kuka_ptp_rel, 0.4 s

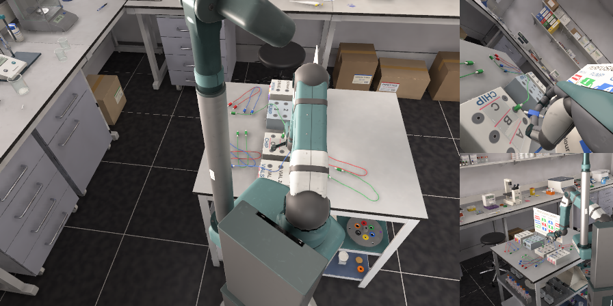R joints -34 55 117 -50 -4, 516 327 115, 31 16 -94, 74 58 34, 1, tips 18 34 107, 18 57 108, 7 44 63. Torso joints 822. Base. Camera -366 -159 1173, 46 45 -76, 66 -75 -5

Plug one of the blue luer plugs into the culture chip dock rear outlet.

PTP_REL {A1 0.25, A2 -0.09, A3 1.67, A4 -2.75, A5 -16.46}
GRIP(0.0)
